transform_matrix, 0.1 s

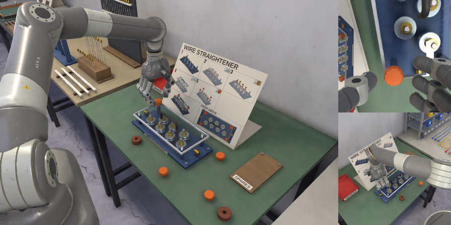R 553 437 113, 0 0 -100, -100 0 0, 48, tips 0 -37 176, 30 34 178, 0 35 178, -30 34 178. Base. Camera 161 -420 725, 37 71 -60, 88 -48 -4
matrix: 0.005 -1.000 0.001 0.553 -1.000 -0.005 0.004 0.437 -0.004 -0.001 -1.000 0.113; gripper: 0.048; thumb: 0.000 -0.037 0.176; index: 0.030 0.034 0.178; middle: 0.000 0.035 0.178; ring: -0.030 0.034 0.178
base: 0.000 0.000 0.000

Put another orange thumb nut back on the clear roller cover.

matrix: 0.265 -0.964 -0.004 0.537 -0.964 -0.265 -0.004 0.399 0.003 0.005 -1.000 0.138; gripper: 0.049; ring: -0.030 0.035 0.178
